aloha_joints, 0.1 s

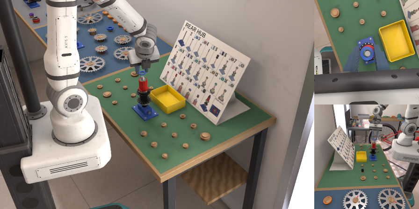R joints -16 3 140 44 39 -112, 355 187 212, -2 45 -89, 100 4 0, 27. Torso joints 536. Camera 106 -1068 1023, 19 77 -61, 97 -26 -3
[-0.281, 0.051, 2.443, 0.771, 0.681, -1.953, 0.24, 0.536]

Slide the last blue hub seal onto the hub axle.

[-0.280, 0.059, 2.444, 0.777, 0.676, -1.963, 0.19, 0.536]
